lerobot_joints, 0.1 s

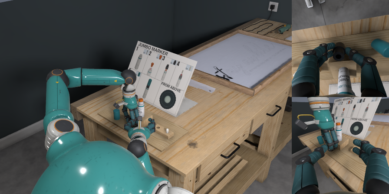R joints 45 -12 -43 119 -23 -66 109, 456 192 115, 80 57 -18, 58 -82 0, 64, tips 0 -42 146, 12 40 147, -12 40 147. L joints 106 82 -79 102 -80 84 116, 510 298 45, 0 -2 -100, 30 95 -2, 24, tips 0 20 145, 12 -21 146, -12 -22 147. Torso joints 404. Camera -430 -521 914, 68 53 -51, 61 -79 0
{"right_j1.pos": 45.1, "right_j2.pos": -11.6, "right_j3.pos": -43.4, "right_j4.pos": 118.6, "right_j5.pos": -23.0, "right_j6.pos": -65.8, "right_j7.pos": 108.9, "right_grip.pos": 51, "right_thumb_x.pos": 0.0, "right_thumb_y.pos": -41.6, "right_thumb_z.pos": 145.9, "right_index_x.pos": 11.5, "right_index_y.pos": 39.9, "right_index_z.pos": 146.8, "right_middle_x.pos": -11.5, "right_middle_y.pos": 39.9, "right_middle_z.pos": 146.8, "left_j1.pos": 106.4, "left_j2.pos": 81.9, "left_j3.pos": -79.3, "left_j4.pos": 102.0, "left_j5.pos": -79.6, "left_j6.pos": 83.7, "left_j7.pos": 116.4, "left_grip.pos": 19, "left_thumb_x.pos": 0.0, "left_thumb_y.pos": 19.7, "left_thumb_z.pos": 145.5, "left_index_x.pos": 11.5, "left_index_y.pos": -21.0, "left_index_z.pos": 146.4, "left_middle_x.pos": -11.5, "left_middle_y.pos": -22.4, "left_middle_z.pos": 147.0, "t1.pos": 404.4}

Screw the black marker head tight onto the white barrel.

{"right_j1.pos": 46.6, "right_j2.pos": -12.0, "right_j3.pos": -42.3, "right_j4.pos": 115.6, "right_j5.pos": -22.5, "right_j6.pos": -64.2, "right_j7.pos": 109.6, "right_grip.pos": 51, "right_thumb_x.pos": 0.0, "right_thumb_y.pos": -41.6, "right_thumb_z.pos": 145.9, "right_index_x.pos": 11.5, "right_index_y.pos": 40.6, "right_index_z.pos": 146.8, "right_middle_x.pos": -11.5, "right_middle_y.pos": 40.6, "right_middle_z.pos": 146.8, "left_j1.pos": 109.6, "left_j2.pos": 81.2, "left_j3.pos": -77.3, "left_j4.pos": 98.9, "left_j5.pos": -77.1, "left_j6.pos": 88.8, "left_j7.pos": 110.9, "left_grip.pos": 5, "left_thumb_x.pos": 0.0, "left_thumb_y.pos": -8.5, "left_thumb_z.pos": 130.8, "left_index_x.pos": 11.5, "left_index_y.pos": 1.4, "left_index_z.pos": 137.5, "left_middle_x.pos": -11.5, "left_middle_y.pos": 1.2, "left_middle_z.pos": 137.2, "t1.pos": 404.7}
